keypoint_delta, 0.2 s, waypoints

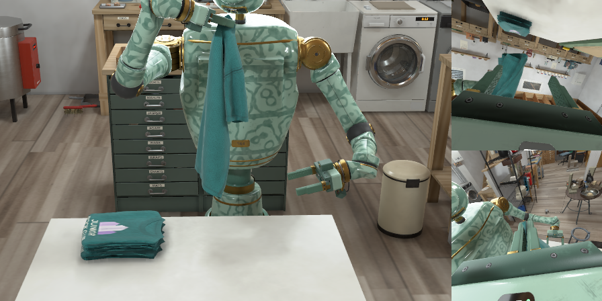R 11 350 1735, 86 33 39, 41 1 -91, 4. L 208 806 1693, -97 21 -15, 16 2 -99, 91. Base. Camera 1803, 0 38 92, 100 -1 0

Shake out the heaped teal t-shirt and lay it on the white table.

R501489505501500495498500504 L484507499495481506499481498 B500500500
